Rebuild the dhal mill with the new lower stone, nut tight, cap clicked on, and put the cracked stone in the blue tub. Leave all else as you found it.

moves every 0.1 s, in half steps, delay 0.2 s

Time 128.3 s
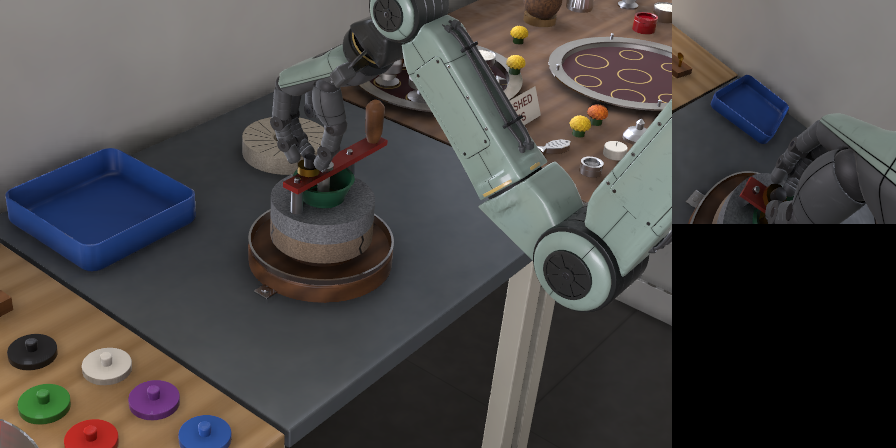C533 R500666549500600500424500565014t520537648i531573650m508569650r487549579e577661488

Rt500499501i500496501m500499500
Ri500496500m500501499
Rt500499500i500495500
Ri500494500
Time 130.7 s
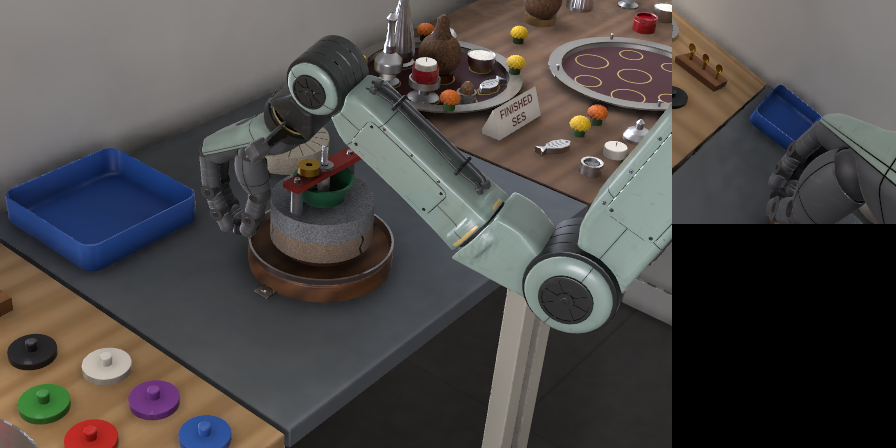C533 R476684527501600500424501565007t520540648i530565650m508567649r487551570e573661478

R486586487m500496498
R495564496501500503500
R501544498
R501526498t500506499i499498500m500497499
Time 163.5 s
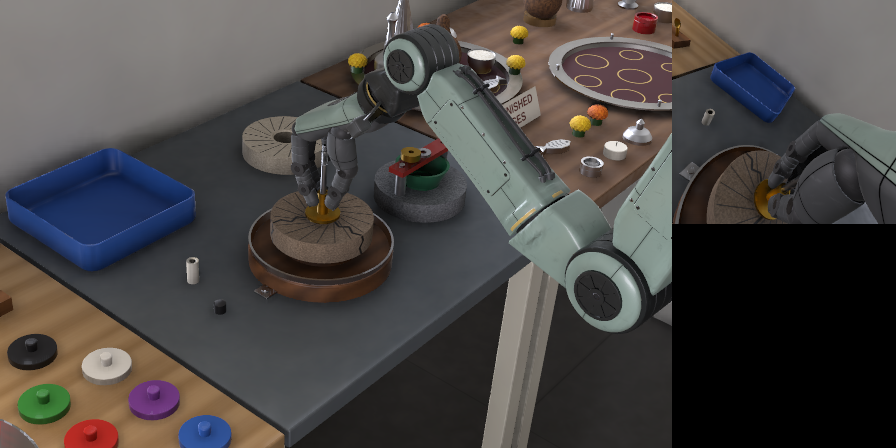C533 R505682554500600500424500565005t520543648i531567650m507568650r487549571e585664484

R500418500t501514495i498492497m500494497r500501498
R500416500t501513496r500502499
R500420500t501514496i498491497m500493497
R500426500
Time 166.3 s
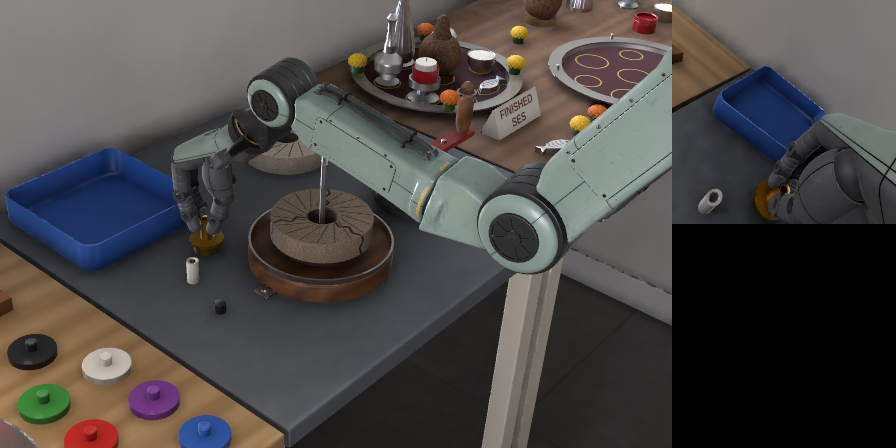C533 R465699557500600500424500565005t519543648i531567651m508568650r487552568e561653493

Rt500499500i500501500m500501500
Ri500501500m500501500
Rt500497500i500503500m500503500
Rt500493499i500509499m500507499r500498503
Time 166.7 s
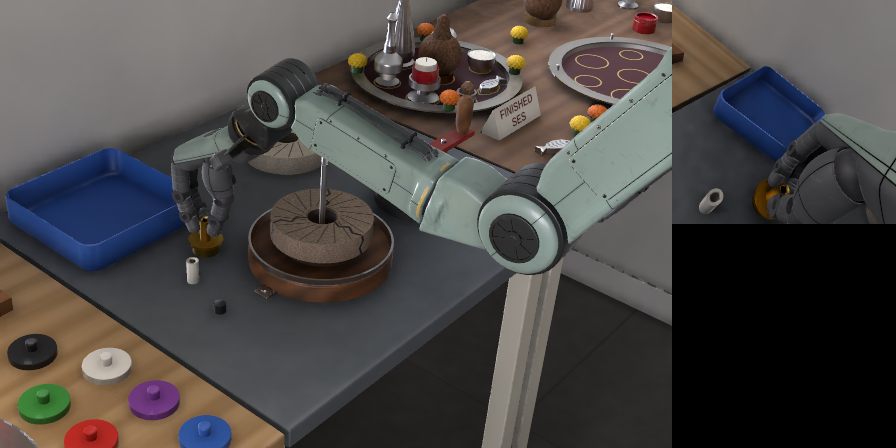C533 R465699557500600500424500565009t520542649i531569651m508570650r487552568e561653493

R500500500t500493500i499510499m500508500r500497507
Ri499506499m500505500r500497508
Ri500502500r500498507
Rr500499505
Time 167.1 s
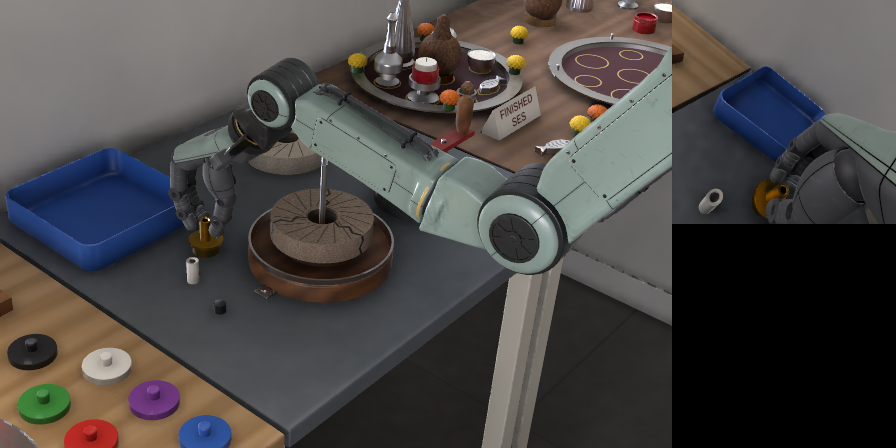C533 R465699557500600500424500565023t520535648i531578650m508577650r487549572e561652493

R500498500
R500486500i500499500r500500502
R500472500
R500468500
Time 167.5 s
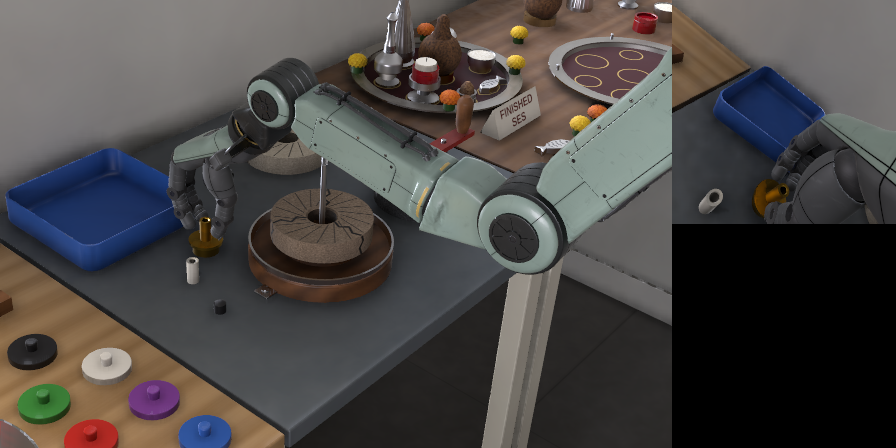C533 R465699557500600500424500565025t520534649i531578650m508578650r487548579e561652493

R500472500
R500484500
R500494500
hold
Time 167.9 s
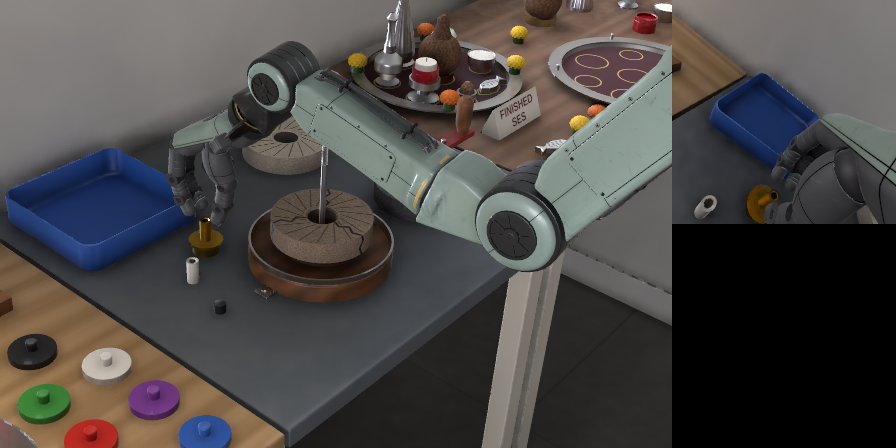C533 R465693557500600500424500565024t520534649i531577650m508578650r487548579e561652493

hold
Rt500498501i500505501m501501501
Rt499480503i501525500m501514501r500501507
Rt498454498i499553492m500541497r498511531
Rt499436484i499565479m498561486r496554554
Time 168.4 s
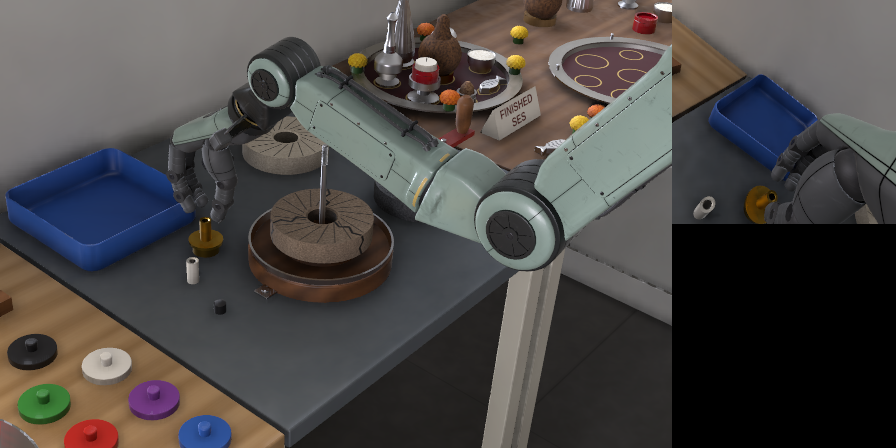C533 R465692557500600500424500565034t519529650i531585651m508581651r487548581e561652493

Rt500445478i496547480m497560477r497597538
Rt499465479i497527483m497538481r499596510
Rt501486488i498511492m498519488r501559488
Rt501494494i499506496r501521489
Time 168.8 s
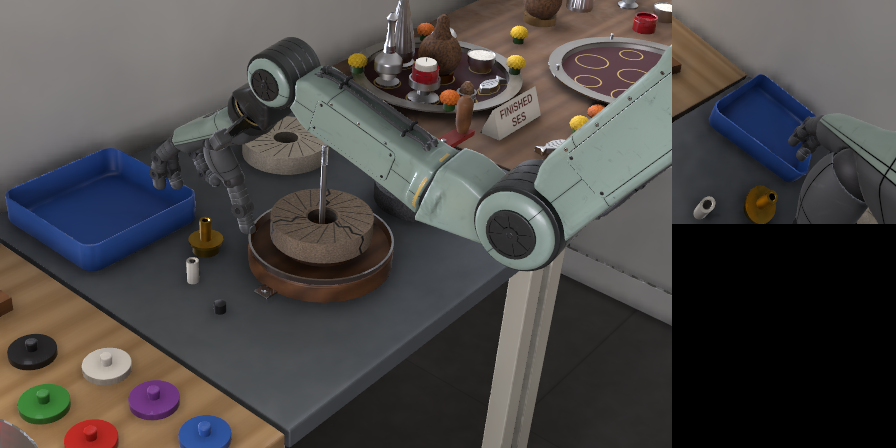C533 R465692557500600500424500565115t518462632i528649630m506649631r483636633e561652493

hold
R503498499t501501500i500499501m500498502r500498502
R514488498496498503500t500505503i500495504m500494505r500495505
R530476497495496506500i500494505m500494505
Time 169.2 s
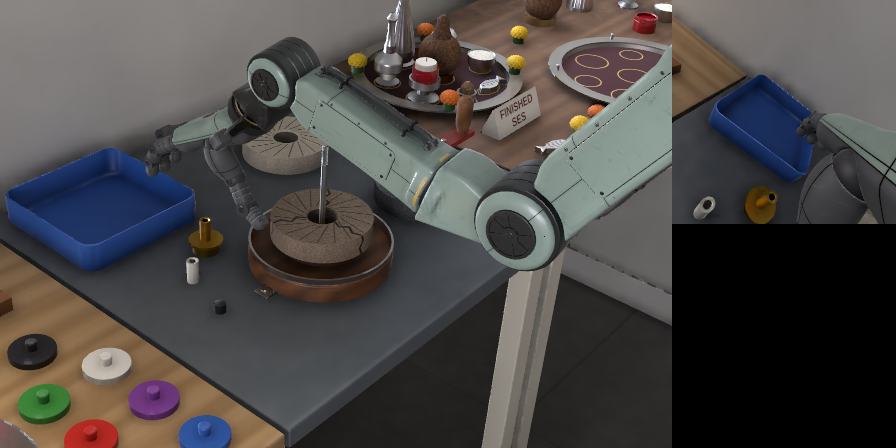C533 R465692557500600500424500565115t519456626i527655626m505656627r484656622e561652493

R551460496491494509500t500505504i500495505m500495505r500495505
R570450494488492510500t500504505i500496504m500496504r500495504
R581446493488490512500t500503505i500497503
R584450492485490513500t500503503i500498501m500498501
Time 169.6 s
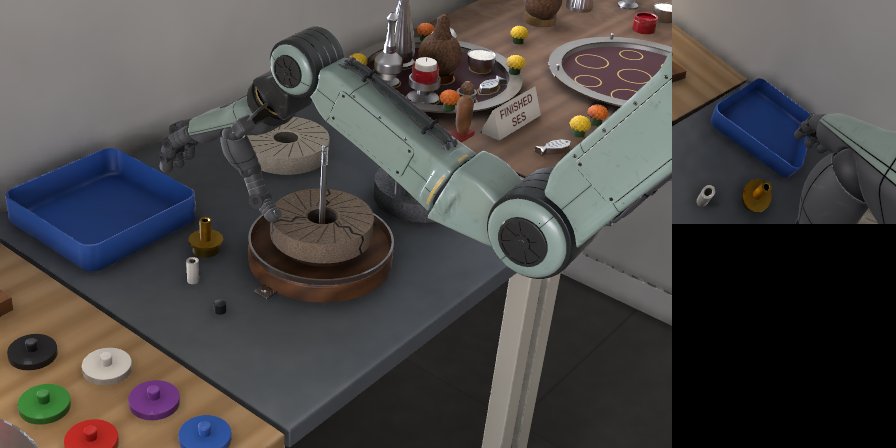C533 R473686556495600495422499562115t519462630i527649632m505649633r484650629e569656493

R588458492483490512500t500512506i500492504m500495502
R588470492485490513500t500500501i500499501m500500501
R578492491486492511500t500505503i500497502m500498501
R563516493488494507500t500493497i500504499m500502499
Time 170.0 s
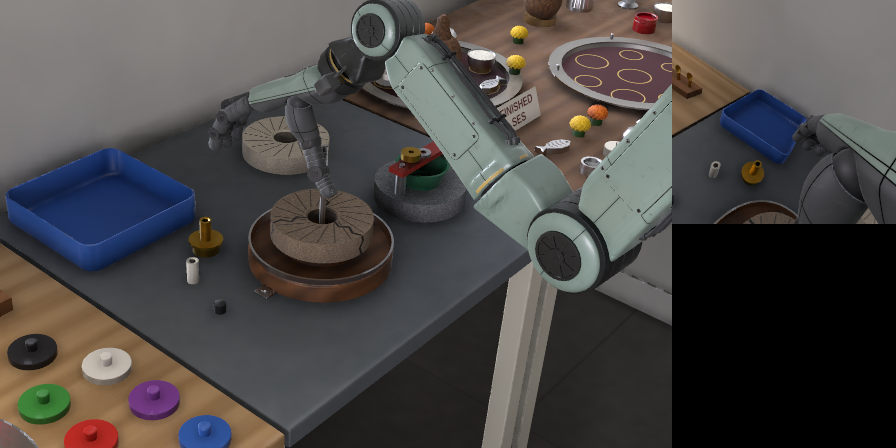C533 R494675554484597483417496555115t519471637i527643636m505645636r484647631e581660492

R541540498490494506500t500496498i500502499
R522554500490492506500t500496498
R511556501493494505500
R504550502
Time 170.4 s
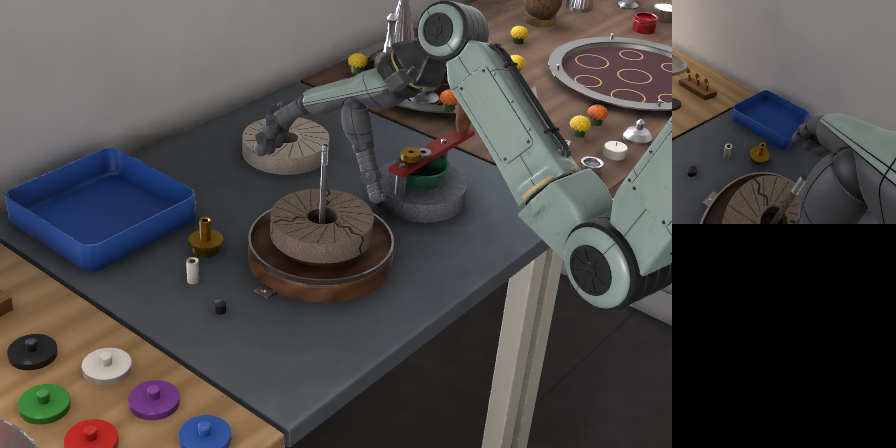C533 R504682552480595475414495551115t519465635i527646635m505646635r484647631e588663490

R501544498
R501544498
R500540500
R500534500
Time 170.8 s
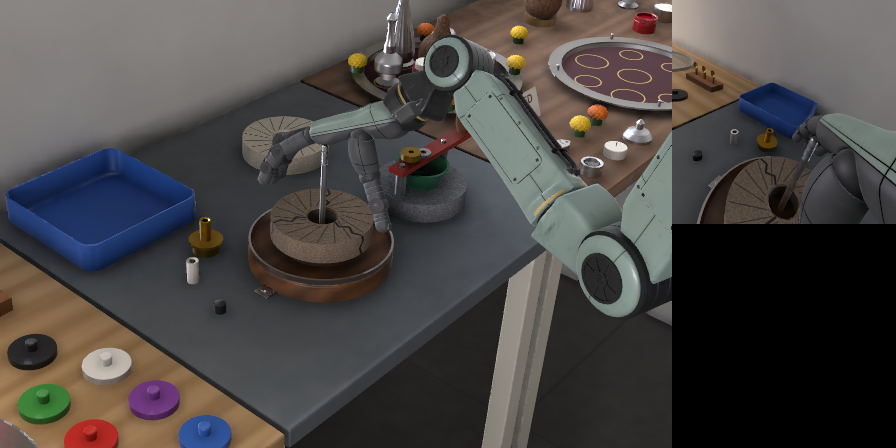C533 R504692552479594473414495550115t519465635i527646635m505646635r484647631e590664487

R500520500
hold
hold
Rt500501501i500499501m500499501r500500501
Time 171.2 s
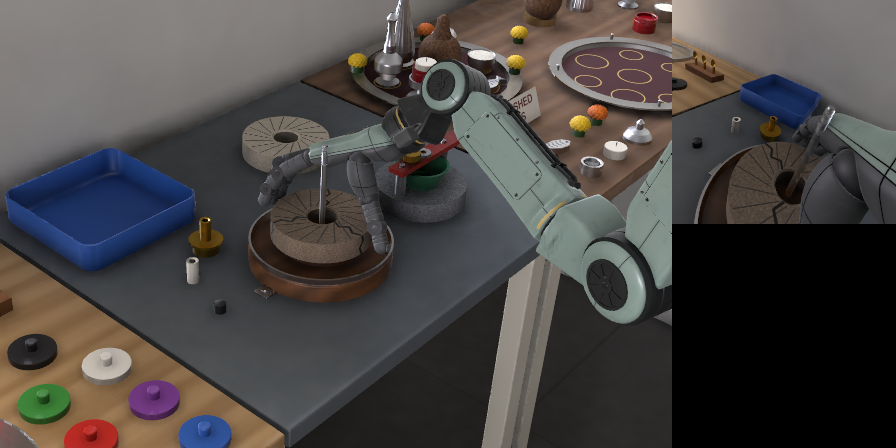C533 R504697553479594473414495550115t519465635i527646635m505646635r484647631e591664486

Rt500506503i500496504m500496504r500496504
Rt500509505i500492506m500492506r500493506
Rt500511506i500490508m500490508r500490508
Rt500507505i500489508m500489508r500489508
Rt500494497i500489507m500489507r500489507
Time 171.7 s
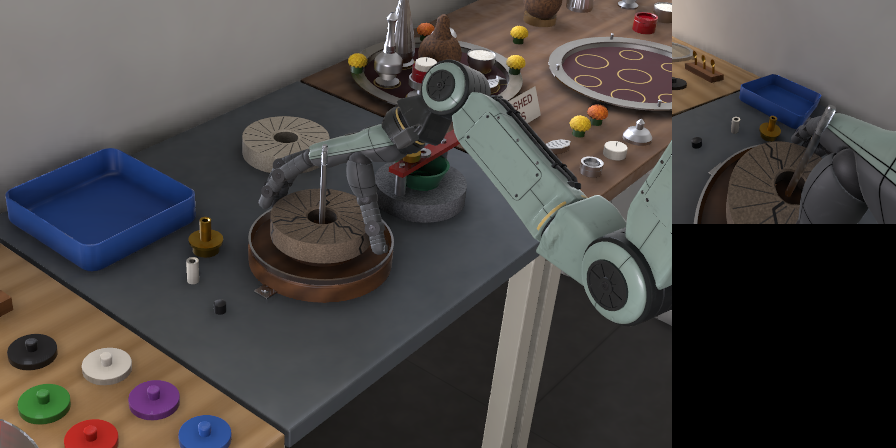C533 R504697553479594474414495550115t519472639i527639641m505639641r484641637e591664486

Rt500493495i500496501m500498501
R501504498t500510503i499489503m500497499
Rt501532511i499479505m500491500
Rt503549512i499469506m500485501
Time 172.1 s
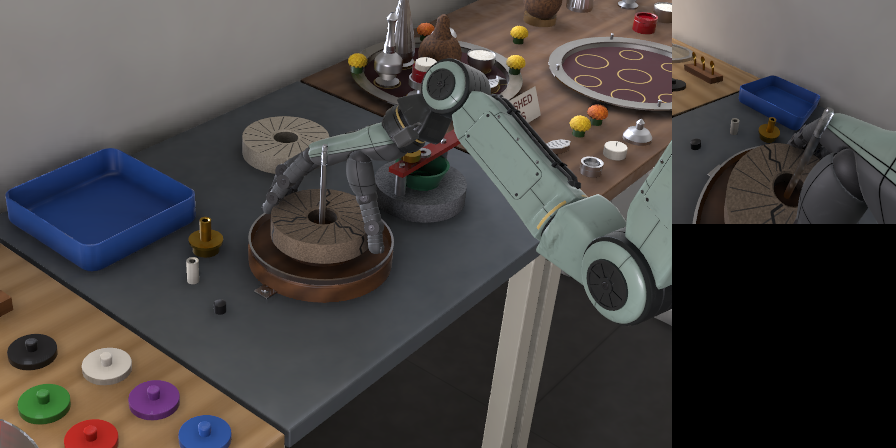C533 R504697553478594474414494550115t519469637i528633645m505633646r484630643e591664486

Rt503542508i499469505m500485501
Rt504545505i499464507m500480503r500498501
Rt502545504i499463507m500479503r500495502
Rm500480504
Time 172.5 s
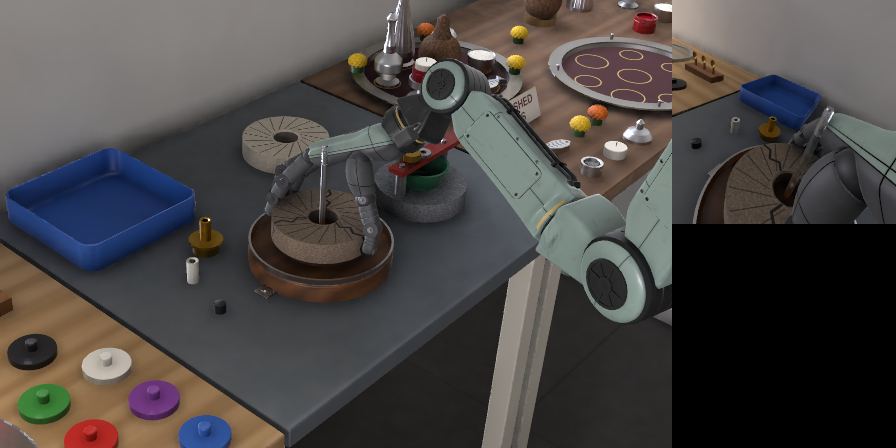C533 R504697553479594473414495550115t520481644i528630645m505631645r484630644e591664487

hold
Ri499461507m500479503r500492502
R499500497
R499494497t500544504r500490502
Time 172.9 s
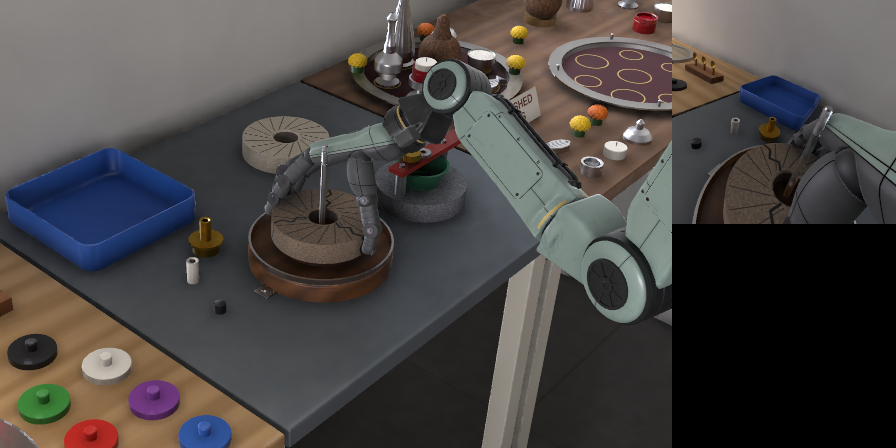C533 R504697553478594474414494550115t521483645i528632645m505632647r484626645e591664486

R499490497
R499486497
R499482497t498543503i499459507m501477502
R499478497
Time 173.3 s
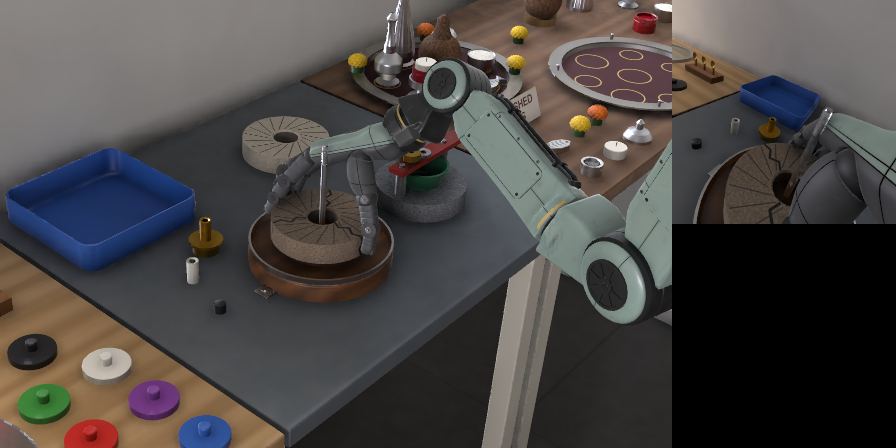C533 R504696553479594473414495550115t521483645i527633645m504632647r483626645e591664486

hold
R498482499t497541502i500457507r502490502
hold
hold
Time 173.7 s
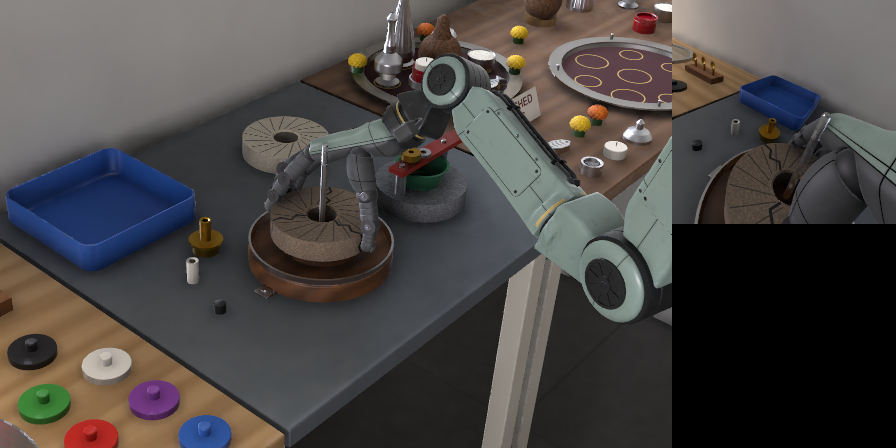C533 R504695553479594473414495550115t521484646i527634645m504633647r483626645e591664487

R500462500t496540502m502476502r502490502
R500442500r502491502
R500420500t503547502i499463507m501480502r501492502
R500410500
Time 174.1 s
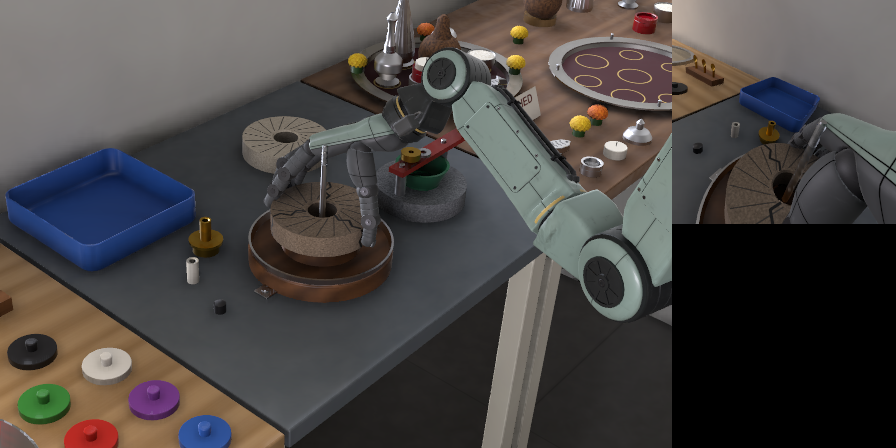C533 R504688552479594473414495550115t520484646i528634645m505633647r483627645e590664488

R499398502
R501394503500500500500t498546502i499461508m501479503r501491502
R501402503
R499418502
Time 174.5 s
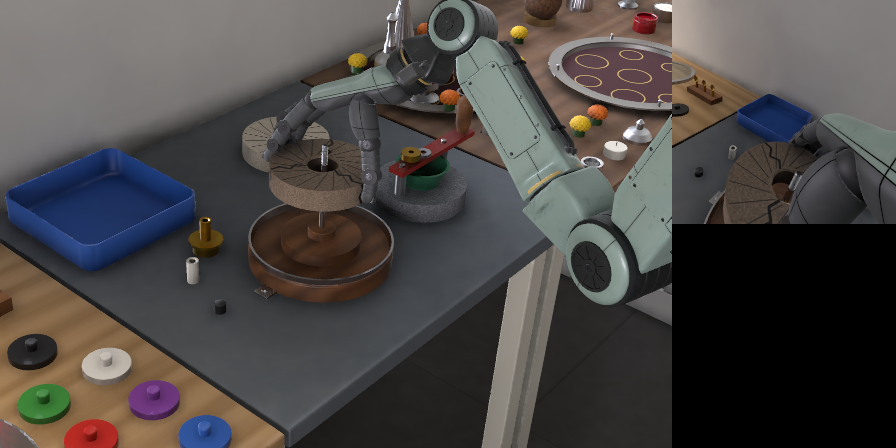C533 R504668553479594473414495551115t524485646i527635644m504634647r483627645e586661493

R493438501500504500500t496546501i500460508m502478502r502491502
R483456503500508500500
R460470509500512500500t495545501
R438478514502516501500
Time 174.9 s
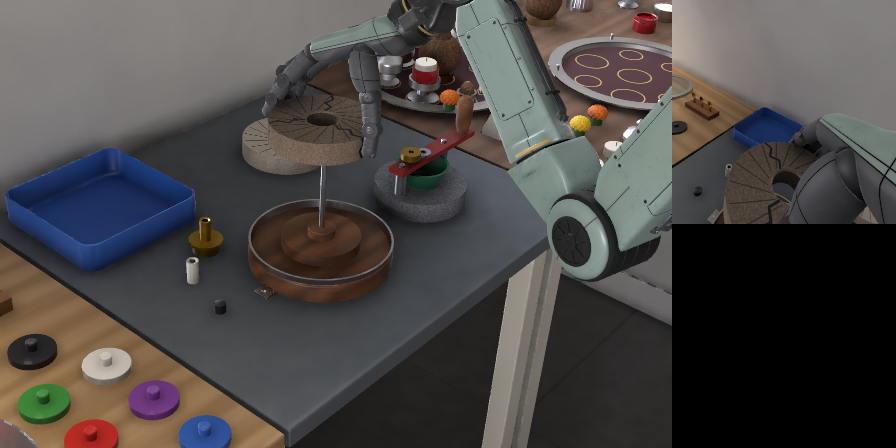C533 R502658553479594474416496553115t523485646i527635644m504634647r483627645e582658499

R420486519502522501500t494545501
R405494523502526501500
R399500524502528501500
R399502524501528503500
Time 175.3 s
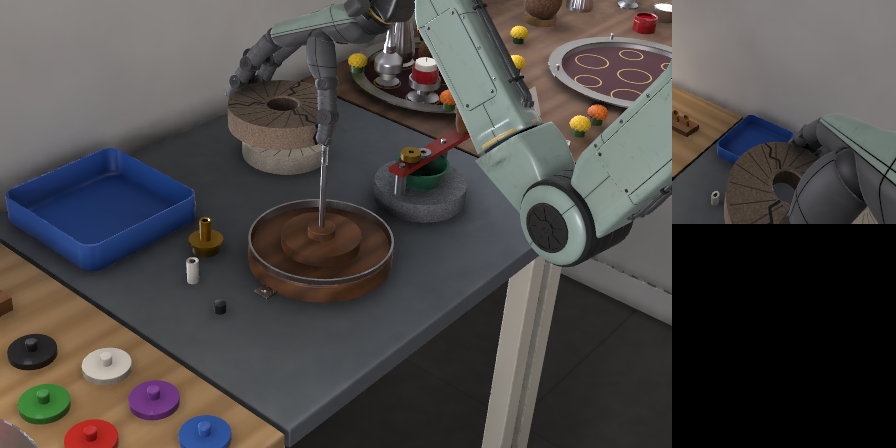C533 R485656557475594477425496566115t521485646i528635644m505634646r483628645e572654501

R400504523503528504500
R400504523504528502500
R400506523504528502500
R400508523504528502500
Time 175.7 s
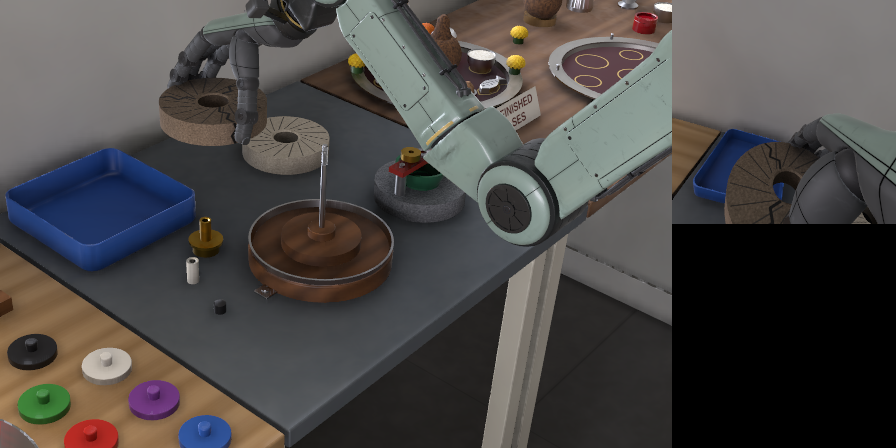C533 R462659562471594483441497580115t521485646i528635644m505634646r483628645e559647502

R405508521504526502500
R413506520504524502500
R424504519504522502500
R434502517504520502500
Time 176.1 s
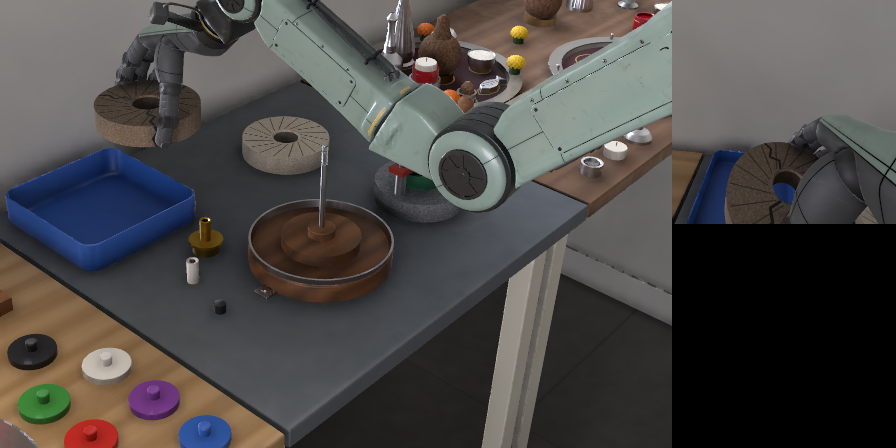C533 R440664567469594489457497590115t521485646i528635644m505634646r483628645e544636503

R442500514503518504500
R452498512503514504500
R462498510504512502500
R481492506
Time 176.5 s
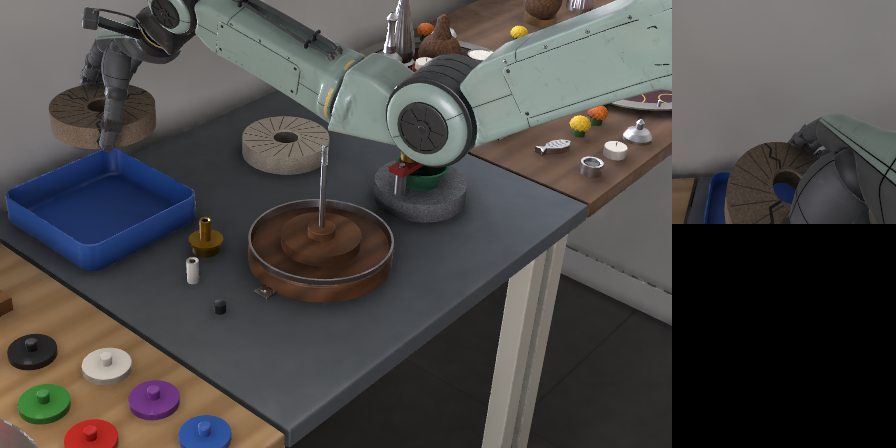C533 R426667570467594493469496595115t521485646i528635644m505634646r483628645e533623504

R497488501
hold
hold
hold
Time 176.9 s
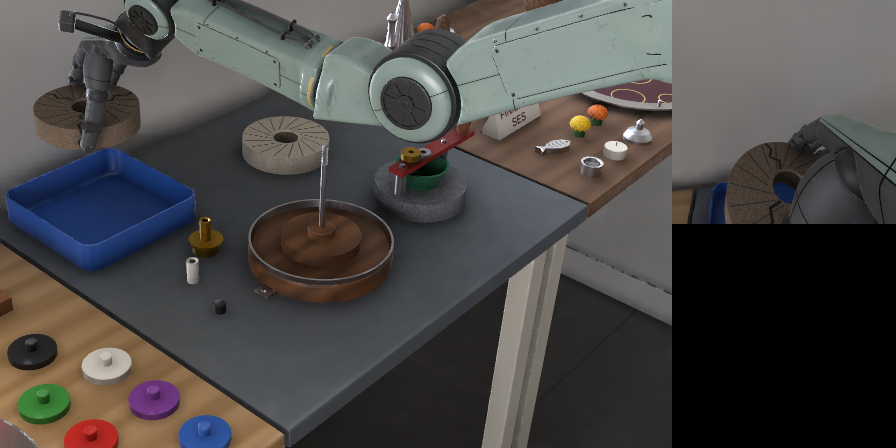C533 R423667571466594495472495596115t521485646i528635644m505634646r483628645e531620504

hold
R503490499
R503488499t496544502i499459508r502489502
hold
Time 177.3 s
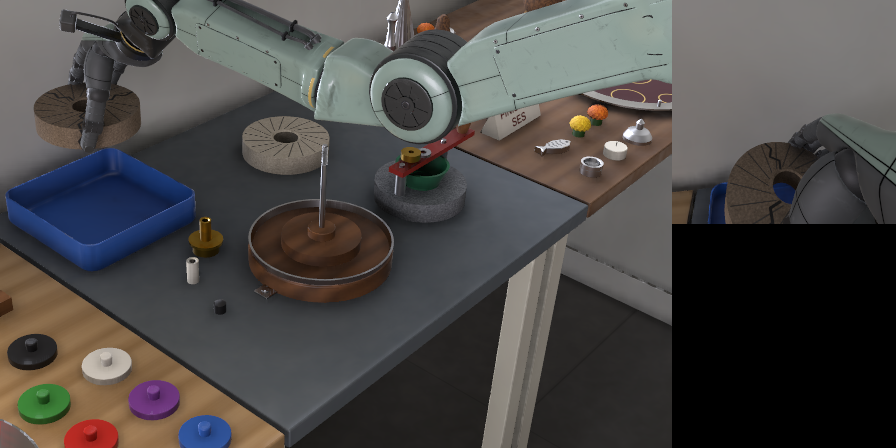C533 R423667571466594495472495596115t521485646i528635644m505634646r483628645e531620504

R505488498
hold
R503490499
R503494499
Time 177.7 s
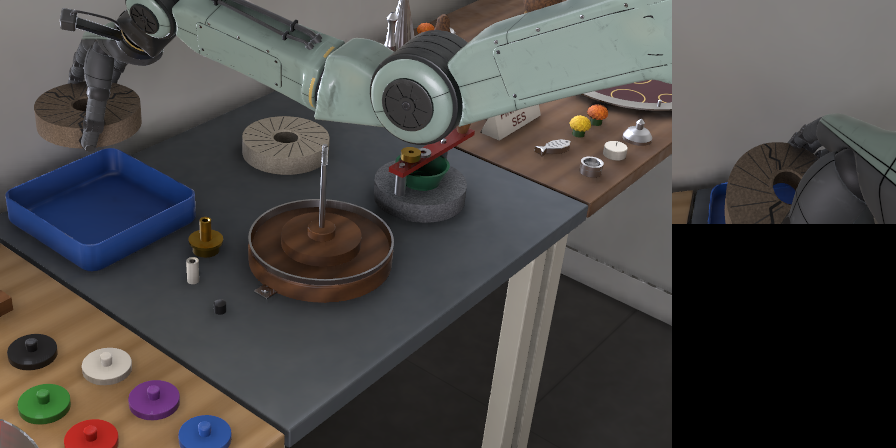C533 R424667571466594495472495596115t520485646i528635644m505634646r483628645e531620504

R503504499e497512501
R503522499e497530501
R503536499t498545502r502490502e500540500
R503540499e500540500
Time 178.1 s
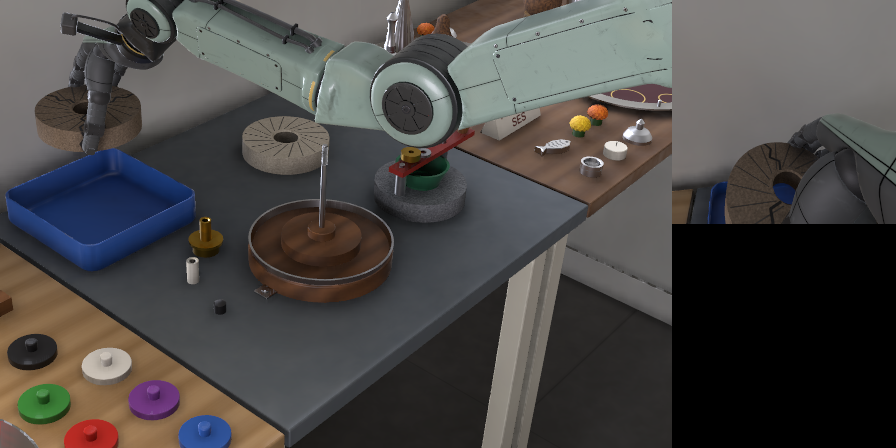C533 R424670571466594495472495596115t520485646i528635644m505634646r483628645e531623504

R503534499e500538500
R503528499e500538500
R503526499e500538500
R503526499e500538500
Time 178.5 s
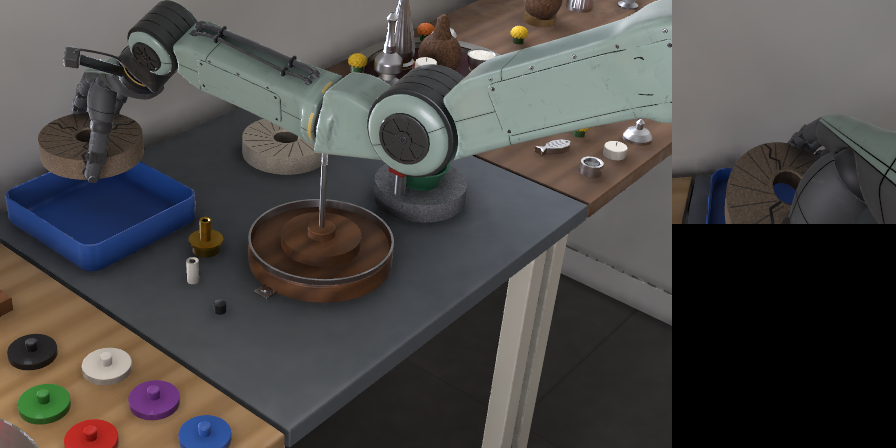C533 R423681571466594495472495596115t520485646i528635644m505634646r484628645e531632504

R503528499e500538500
R503528499t499544502m500478503e500538500
R503524499e500538500
R503510499e498534499
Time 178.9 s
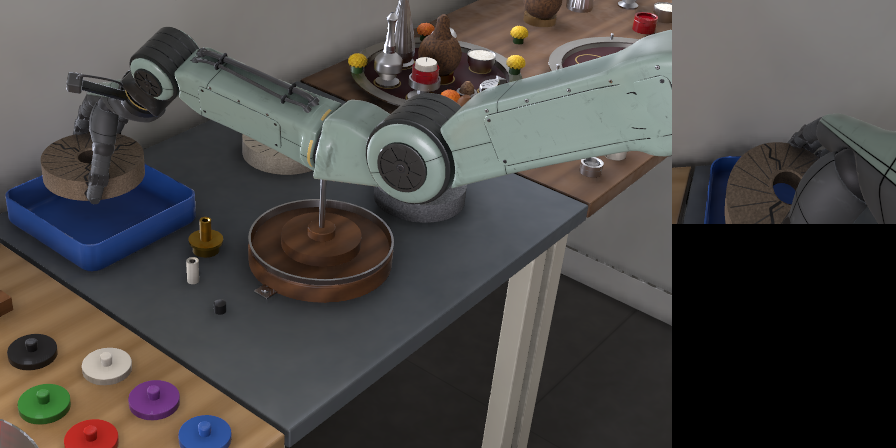C533 R423689571466594495472495596115t520485646i528635644m505634647r484628645e531641504

hold
hold
hold
hold
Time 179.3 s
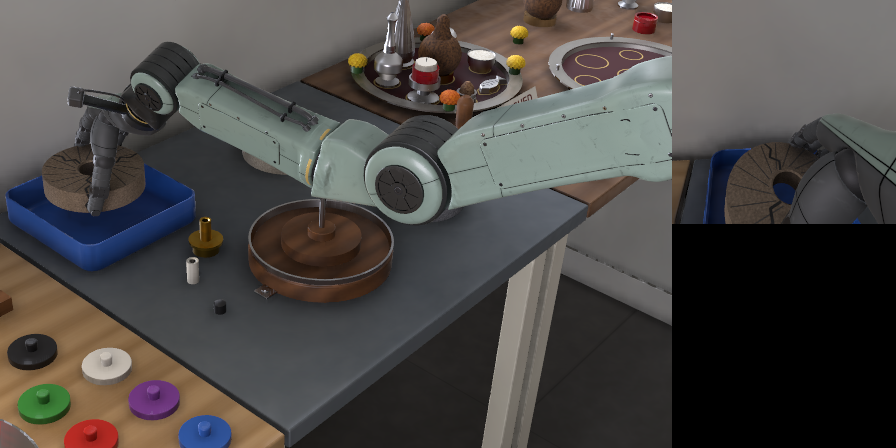C533 R423691571466594495472495596115t520485646i528635644m505634647r484628645e531645504

hold
R505510498
R508526497
R508540497
R504540497
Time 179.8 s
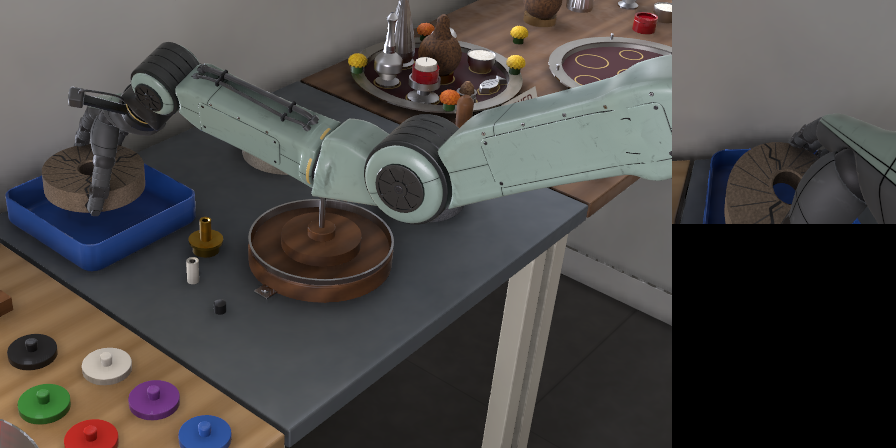C533 R424694571467594495472495596115t520485646i528635644m505634647r484628645e531646504

R504532497
R503518499
R502508501
R504504500t500544502i498458508
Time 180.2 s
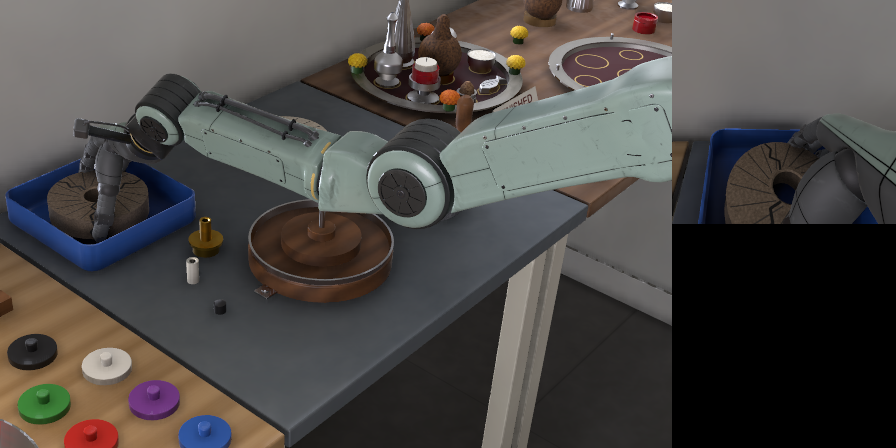C533 R424704571466594495472495596115t520485646i528635644m505634647r484628645e531646504

R503502499
R503504499
hold
hold
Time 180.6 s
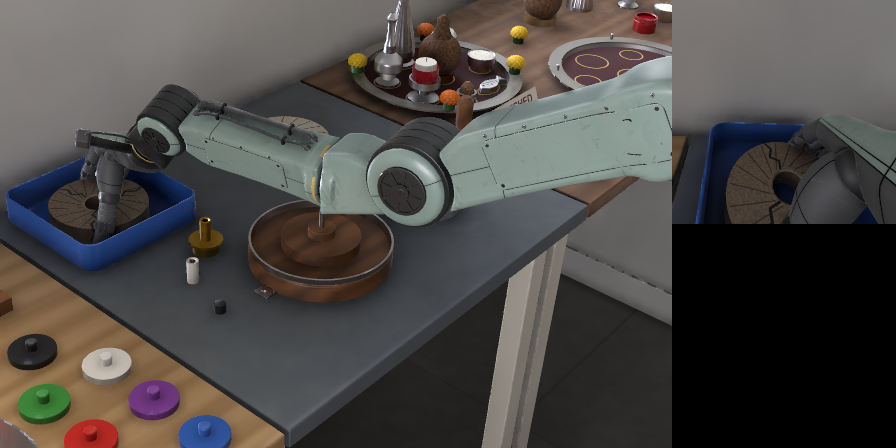C533 R424706571466594496472494596115t521485646i528635644m505634647r484628645e531645504

hold
R502494501500500500500
hold
hold
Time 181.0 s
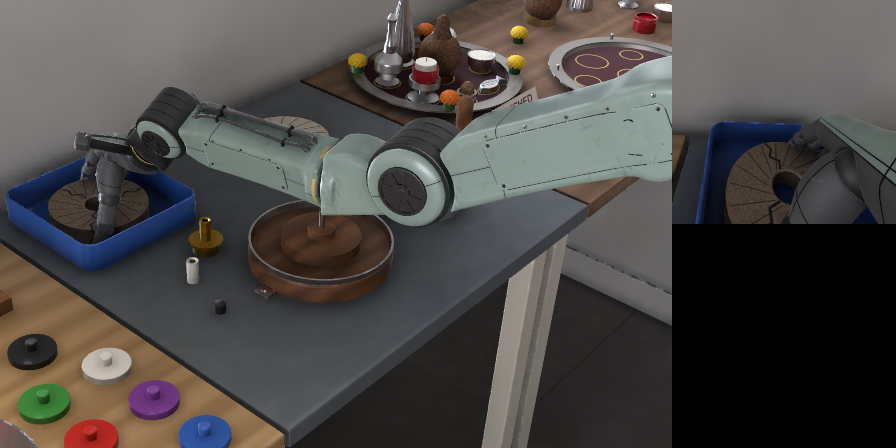C533 R424706571467594497472493596115t522485646i527635644m504634647r484627645e531646504

Rt497544502i499458508m501478502
R503492499500500500500
hold
hold
hold
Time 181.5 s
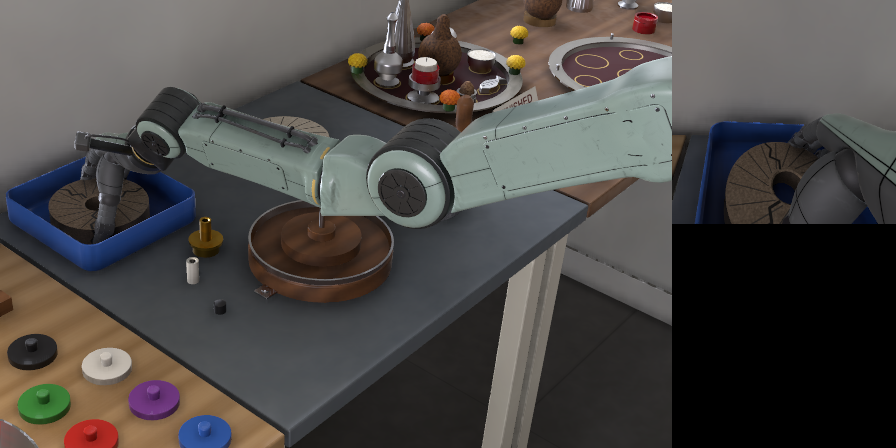C533 R425706571467594497472493596115t522485646i528635644m505634647r484627645e531646503

R503492499
Rt496544502
hold
hold
R501498498t498540503i499466508m501483502r501492502
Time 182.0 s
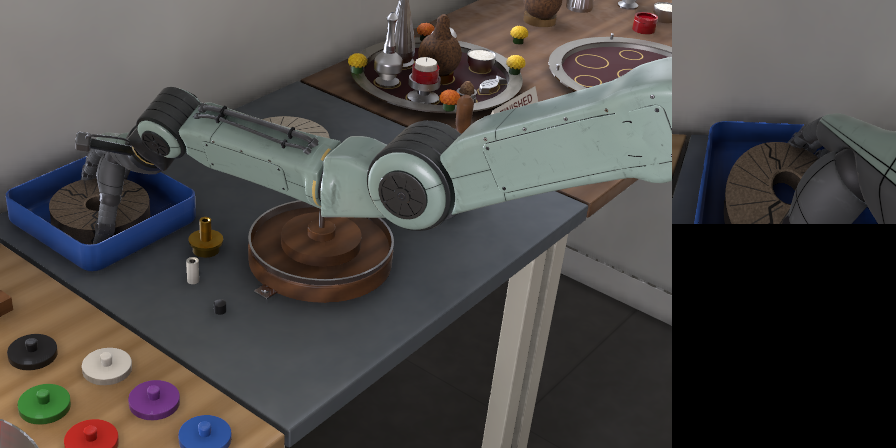C533 R425706571467594497472494596115t522485646i528635644m505634647r484627645e531647503

Rt497513502i500488504m500493501r500497501
Rt500499500i499500500m500501500r500501500
Ri500500499
R502498501t500499499i500499500m500500499r501500499
